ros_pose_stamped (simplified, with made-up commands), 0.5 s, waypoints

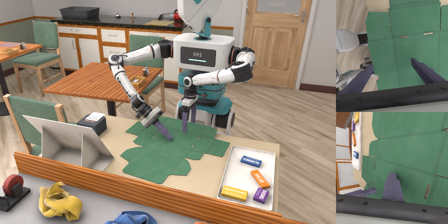R 425 -44 16, 6 76 -65, -2 -65 -76, 0. L 297 17 39, 7 1 -100, 100 -1 7, 117. Base. Camera 1638 511 845, -81 -38 -45, -42 91 -1
right_pose: {position: {x: 0.4245, y: -0.0441, z: 0.0159}, orientation: {x: -0.908, y: 0.021, z: -0.024, w: 0.418}}
right_gripper: {position: 0.0000}
left_pose: {position: {x: 0.2967, y: 0.0172, z: 0.0390}, orientation: {x: 0.711, y: 0.702, z: 0.028, w: 0.022}}
left_gripper: {position: 0.1170}
base: {forward: 0.0000, left: 0.0000, turn_left: 0.000}

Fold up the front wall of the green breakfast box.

right_pose: {position: {x: 0.4201, y: -0.0440, z: 0.0019}, orientation: {x: -0.914, y: 0.018, z: -0.010, w: 0.405}}
left_pose: {position: {x: 0.2957, y: 0.0146, z: 0.0590}, orientation: {x: 0.705, y: 0.707, z: 0.033, w: 0.033}}
left_gripper: {position: 0.1150}
base: {forward: -0.0002, left: -0.0001, turn_left: 0.000}
